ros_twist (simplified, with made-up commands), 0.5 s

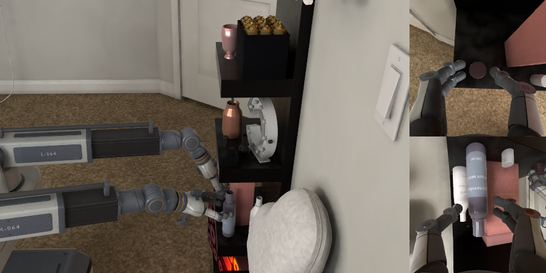R 759 95 117, 84 33 -42, -37 93 -1, 55, tips 0 -37 145, 12 36 147, -12 36 147. L 775 300 32, 50 0 -87, 0 -100 -1, 44, tips 0 31 146, 12 -30 147, -12 -30 147. Camera 677 -922 967, 2 86 -50, 100 -2 0

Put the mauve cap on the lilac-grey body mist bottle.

right_twist: {linear: {x: 0.014, y: 0.004, z: -0.008}, angular: {x: 0.00, y: 0.00, z: 0.00}}
right_gripper: {position: 0.051}
right_thumb: {thumb_x: 0.000, thumb_y: 0.009, thumb_z: 0.000}
right_index: {index_x: 0.000, index_y: -0.009, index_z: 0.000}
right_middle: {middle_x: 0.000, middle_y: -0.009, middle_z: 0.000}
left_twist: {linear: {x: 0.002, y: 0.000, z: -0.002}, angular: {x: 0.00, y: 0.00, z: 0.00}}
left_gripper: {position: 0.040}
left_thumb: {thumb_x: 0.000, thumb_y: -0.008, thumb_z: -0.001}
left_index: {index_x: 0.000, index_y: 0.009, index_z: 0.000}
left_middle: {middle_x: 0.000, middle_y: 0.009, middle_z: 0.000}
